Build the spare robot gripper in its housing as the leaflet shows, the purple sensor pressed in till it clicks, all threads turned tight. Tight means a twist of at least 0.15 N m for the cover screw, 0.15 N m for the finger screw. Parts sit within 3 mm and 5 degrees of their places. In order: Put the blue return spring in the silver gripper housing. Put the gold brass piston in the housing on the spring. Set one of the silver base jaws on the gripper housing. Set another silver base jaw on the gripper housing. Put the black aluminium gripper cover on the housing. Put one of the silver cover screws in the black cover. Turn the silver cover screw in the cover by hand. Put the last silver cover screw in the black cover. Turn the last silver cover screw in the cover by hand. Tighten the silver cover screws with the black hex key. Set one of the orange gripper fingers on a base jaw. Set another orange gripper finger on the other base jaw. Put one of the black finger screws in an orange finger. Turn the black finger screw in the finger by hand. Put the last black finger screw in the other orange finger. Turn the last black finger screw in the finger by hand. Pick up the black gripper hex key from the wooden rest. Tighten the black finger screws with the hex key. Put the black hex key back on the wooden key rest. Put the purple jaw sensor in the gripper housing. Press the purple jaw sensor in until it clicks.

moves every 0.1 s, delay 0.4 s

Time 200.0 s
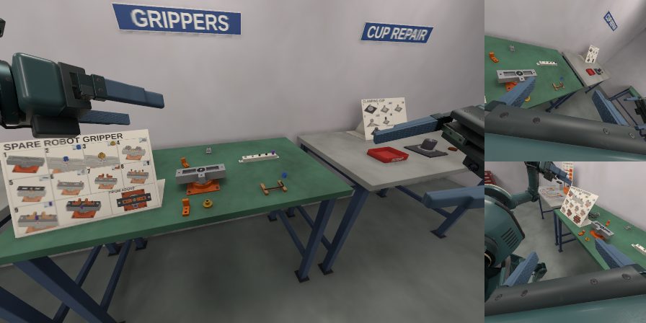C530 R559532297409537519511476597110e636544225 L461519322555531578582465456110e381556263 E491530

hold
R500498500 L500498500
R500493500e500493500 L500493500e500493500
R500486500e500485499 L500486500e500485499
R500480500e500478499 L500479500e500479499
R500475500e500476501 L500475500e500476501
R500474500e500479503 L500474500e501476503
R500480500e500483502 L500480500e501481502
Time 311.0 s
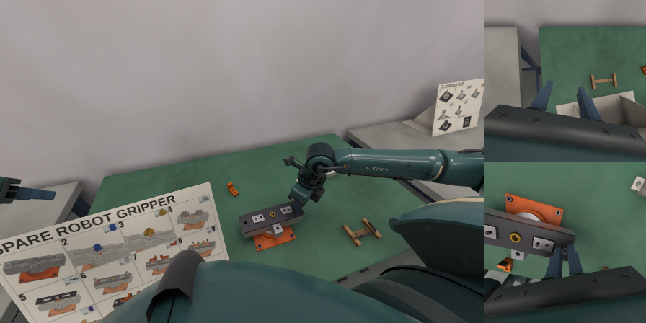C543 R552623321500600499584500555012e620553294 L382585306501587550600499499047e371540204 E483543

R500500500500552499500
R500500500500542500500
R500500500500532500500
R500500500500528500500
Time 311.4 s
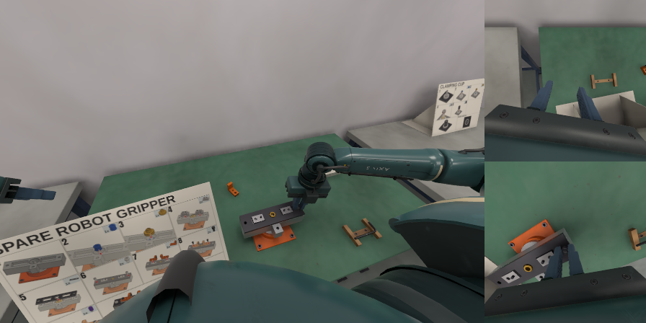C543 R553622321500600499598500479012e620553294 L382585306501587550600499499047e371540204 E483543

R500500500500528500500
R500500500500528500500e500497501
R500500500499525500500
R500500500499516500500
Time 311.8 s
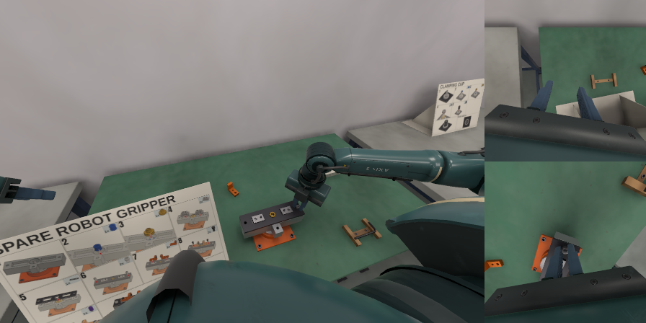C543 R553622321501600499570499429012e620554294 L382585306501587550600499499047e371540204 E483543

hold
hold
hold
R500500500500500500510
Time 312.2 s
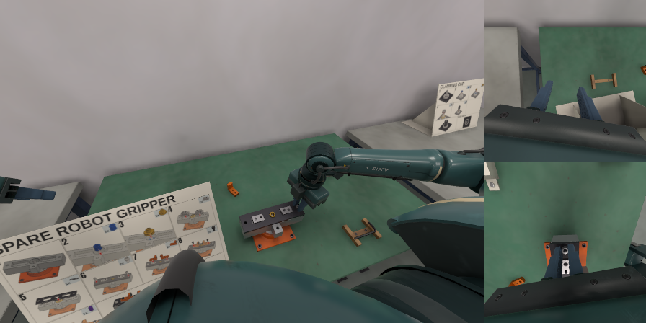C543 R553622321501600499539499408012e620553294 L382585306501587550600499500047e371540204 E483543

R500500500500500500509
hold
hold
hold
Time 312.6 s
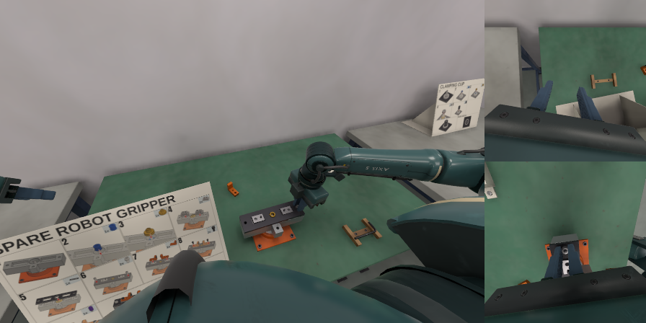C543 R553622321501600499537499407015e620553294 L382585306501587550600499499047e371540204 E483543

hold
R500496500
R500491500501499500500
R501487501501497500500
R501485502501495499500
R502485503501492498500
R504487505501488498500
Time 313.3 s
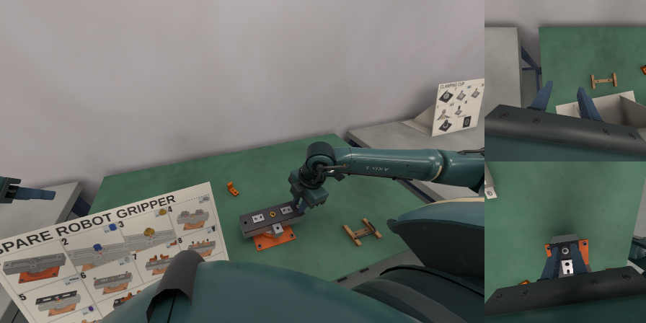C543 R553621321501600499537499407021e620553294 L382585306501587550600499499047e371540204 E483543

R505491507502484497500
R506494507503483497500
R505495507503482497500
R505495507503482496500
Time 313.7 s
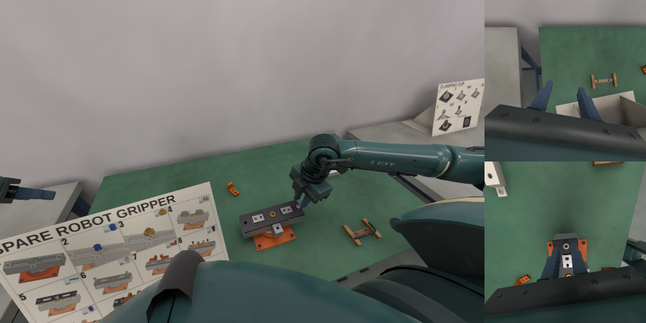C543 R553615322502600501546500411021e620551294 L382585306501587550600499499047e371540204 E483543

R505496508503482497500
R505496508503482497500
R506495508504482498500
R505495508504482498500
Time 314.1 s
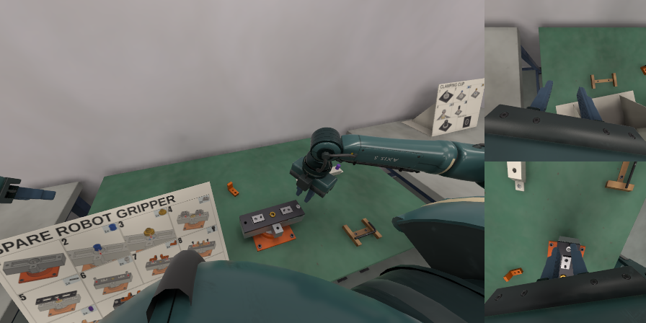C543 R555612324505600505565500424021e621551293 L382585306501587550600499499047e371540204 E483543

R504495507504482498500
R504495507504482498500
R505495508504482498500
R504495508504482499500
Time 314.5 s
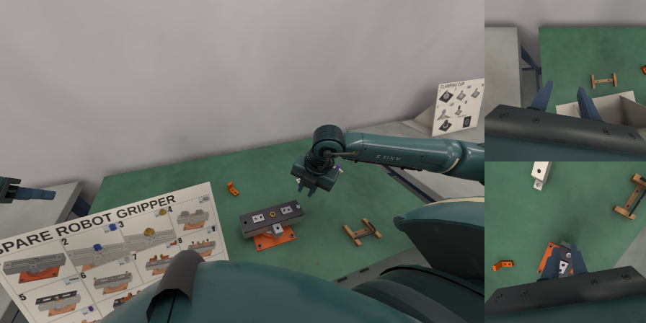C543 R558610328507599511583500444021e622550292 L382585306501587550600499499047e371540204 E483543

R504495508504482499500
R504495508504482499500
R504495508504482500500
R504495507505481500500
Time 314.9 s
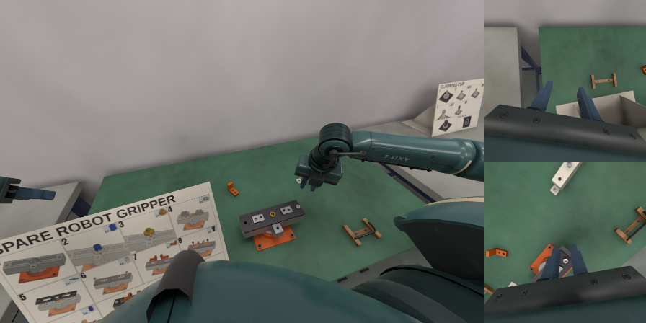C543 R560608331506598519596500472021e624548289 L382585306501587550600499499047e371540204 E483543

R504495507505481500500
R503495507504482500500
R503495507504482501500
R503495507504482501500
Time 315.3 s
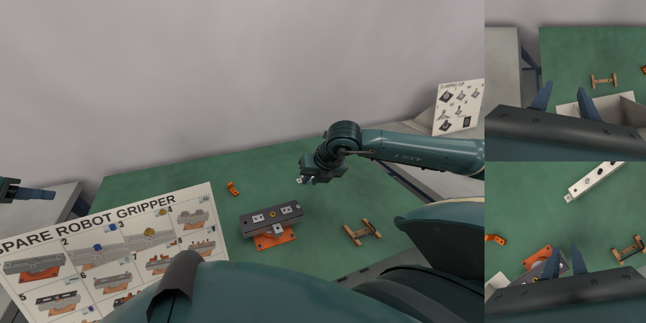C543 R561606335500597526600500499021e627546284 L382585306501587550600499499047e371540204 E483543

R503495507504482501500
R503495507504482502500
R503495506504482502500
R503495506504482502500
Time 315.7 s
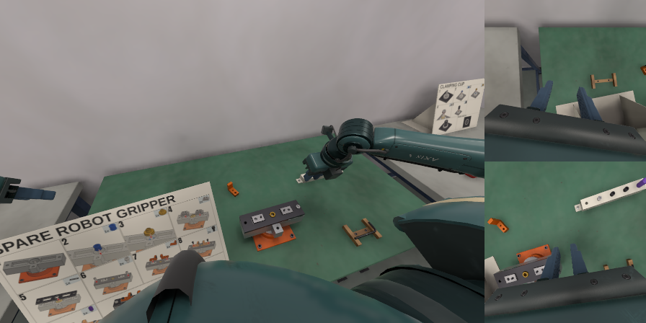C543 R563604338491595531596500527021e629544279 L382585306501587550600499499047e371540204 E483543

R503495506503482502500
R503495506503482502500
R503495506503481503500
R503495506503481503500
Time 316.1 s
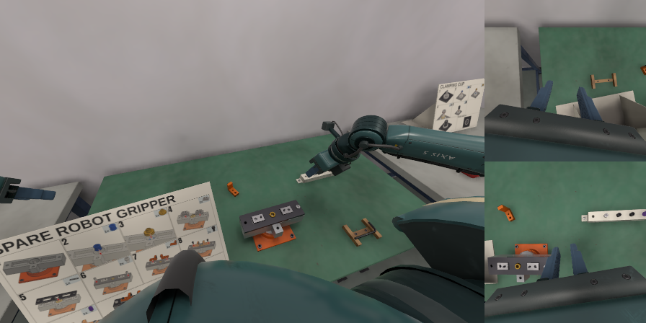C543 R564602341480593532586500552021e631542274 L382585306501587550600499499047e371540204 E483543

R503495506503482503500
R503495505502482503500
R503496505502484503500
R502496504502486502500
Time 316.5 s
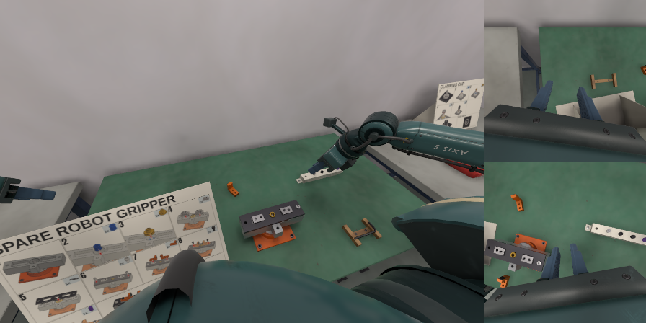C543 R565599343468590529568501573021e632541272 L382585306501587550600499499047e371540204 E483543

R502498503502490501500
R501498502501494501500
hold
R500500500500499500500
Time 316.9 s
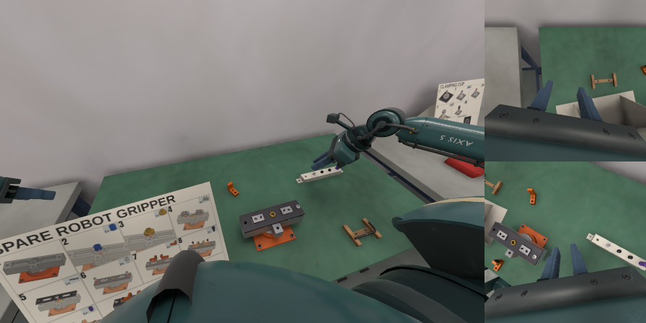C543 R567597345457588523548501588021e632541272 L382585306501587550600499499047e371540204 E483543

hold
hold
hold
hold
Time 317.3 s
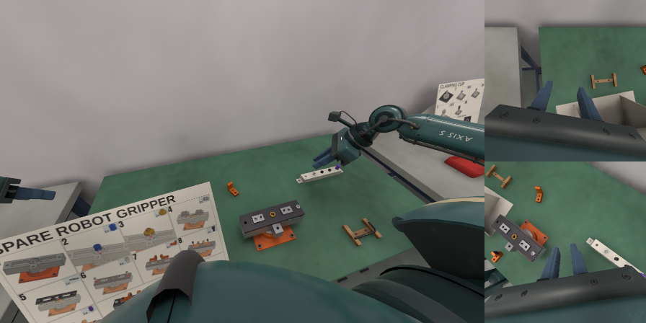C543 R567597346455587520540500591021e631541273 L382585306501587550600499500047e371540204 E483543

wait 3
R501500500
R502499500
Re501502499
hold
R501500500
R501499500500500499500e501500500
hold
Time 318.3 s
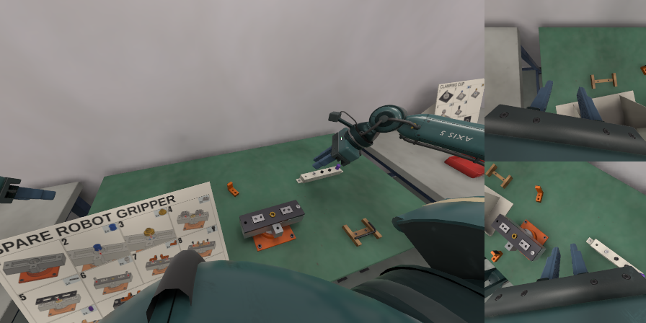C543 R567596346455587520540500591021e631541272 L382585306501587550600499499047e371540204 E483543

hold
R500500501e501500500
hold
hold
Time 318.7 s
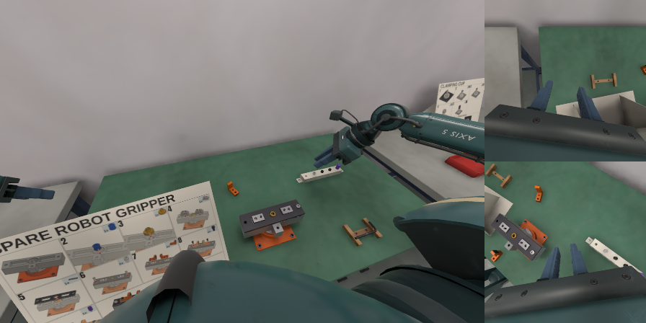C543 R568596346455587520541500591021e632541272 L382584306501587550600499500047e371539204 E483543

R499500500
hold
Re501500500
Re501500500
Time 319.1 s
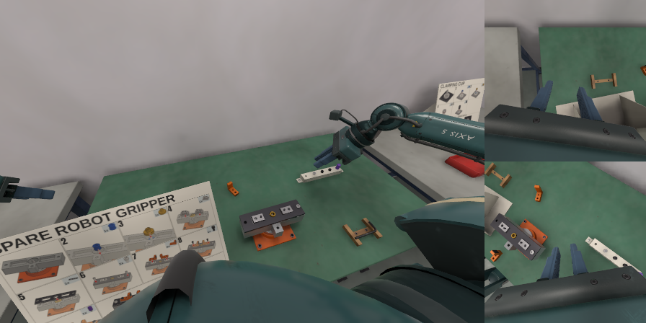C543 R568596346455587520540500591021e631541273 L382584306501587550600499499047e371539204 E483543

hold
hold
hold
hold
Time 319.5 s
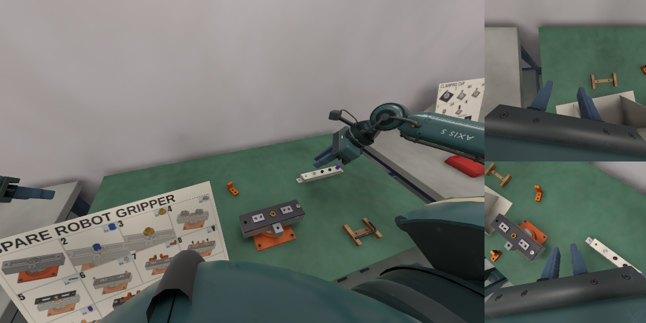C543 R567596346455587520540500591021e631541273 L382584306501587550600499499047e371539204 E483543

hold
R499502499
R498502499e501501501
Re501501501
Re501500500
Re501500500
hold
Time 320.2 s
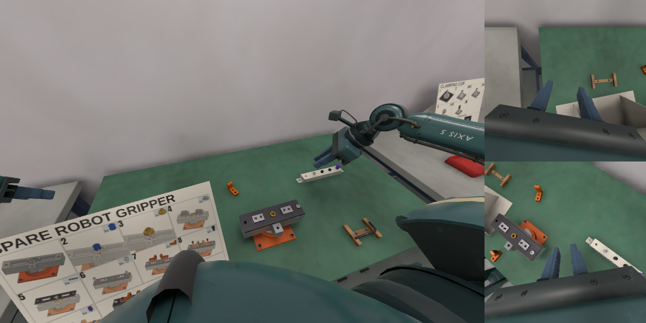C543 R567596346455587520540500591021e631541273 L382584306501587550600499500047e371539204 E483543

hold
hold
B501504500
B500511500
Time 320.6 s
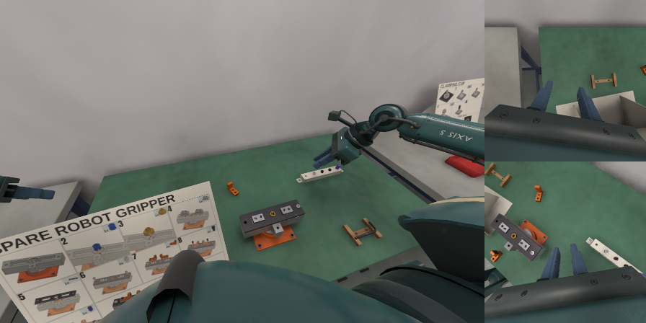C543 R567596346455587520540500591021e631541273 L382584306501587550600499500047e371539204 E483543

B499519500
B499526500
B499530500
B499531500
B499529500
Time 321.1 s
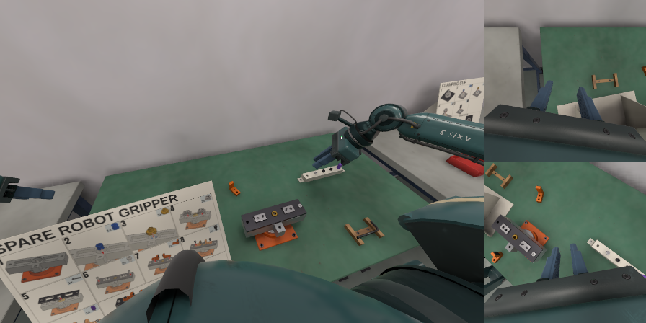C543 R567596346455587520540500591021e631541273 L382584306501587550600499500047e371539204 E483543

B499526500
B499520500
B499512500
hold
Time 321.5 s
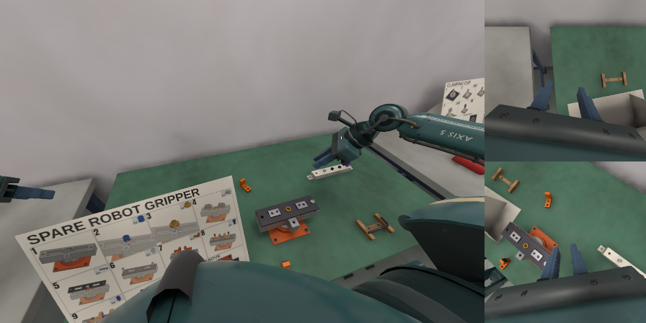C543 R567596346455587520541500591021e633541273 L382584306501587550600499499047e373539205 E483543

hold
hold
hold
hold
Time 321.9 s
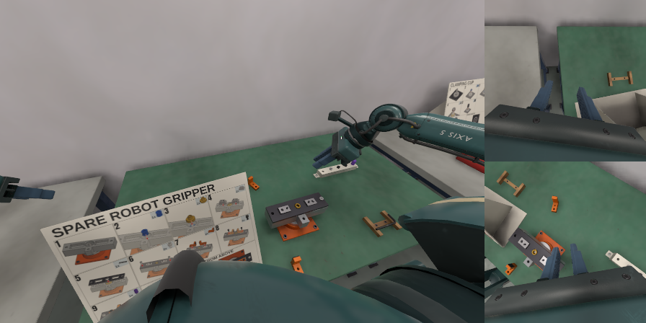C543 R567596346456587520541500591021e632541273 L382584306501587550600499499047e372539204 E483543

hold
hold
R503502503500502499503e499494502 Le500494500
R506504506499504498504
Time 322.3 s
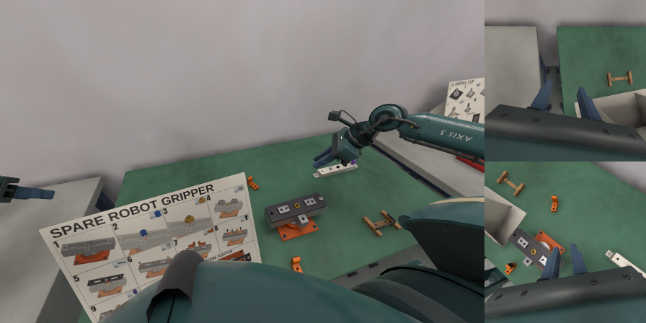C543 R567596346455587520540500591021e631541273 L382584306501587550600499500047e371539204 E483543

R512509510498507497500
R517512514497510496503
R521514517497513495500
R523516520496515494500
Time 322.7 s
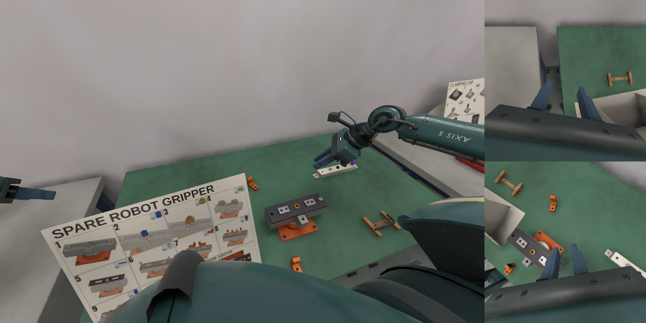C543 R568598347457588520542500591025e631542273 L382585306501587550600499499047e371540204 E483543

R525517521495516494500
R525517521495516494500
R525517520496516494500
R525517519495516495503
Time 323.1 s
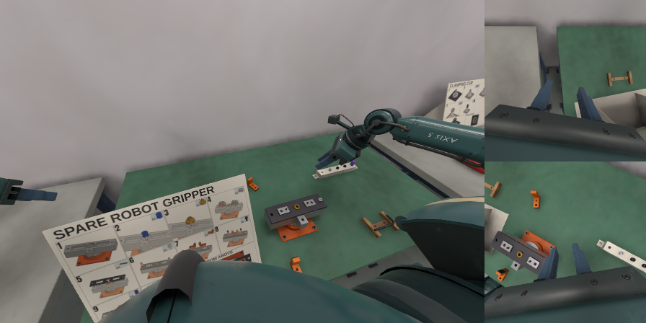C543 R577605354468592523559501581028e630543277 L382586306501587550600499499047e371540204 E483543

R525517520494516495500
R524517520494516495500
R524517520494516495500
R524517519494515496500
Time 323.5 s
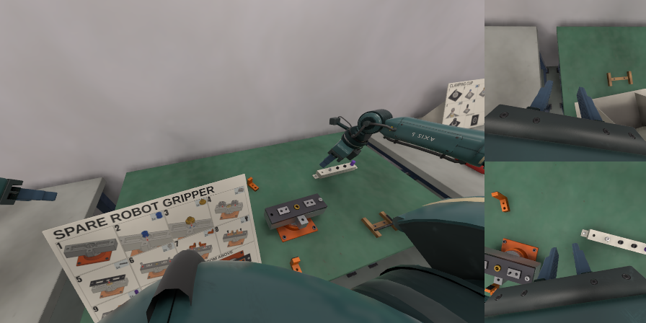C543 R588612363481596522577501564031e627546284 L382586306501587550600499499047e371540204 E483543

R524517519494515496500
R524517518494516496500
R522518517493516497500
R519520515493515498500
